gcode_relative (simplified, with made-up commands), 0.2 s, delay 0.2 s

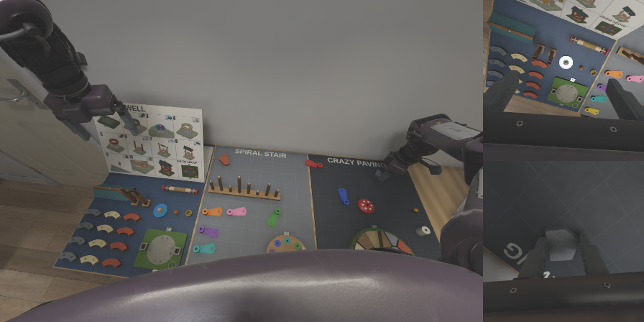R 427 -652 22, 0 0 -100, -63 78 0, 40. L 497 278 346, 0 0 -100, 0 -100 0, 110. Base. Head -8 56. Camera 126 -11 704, 55 -8 -83, -14 -99 0

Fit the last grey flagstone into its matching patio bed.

T1 G91 G1 X-5.9 Y4.0 Z18.2 A0.0 B0.0 C0.5 S30.0
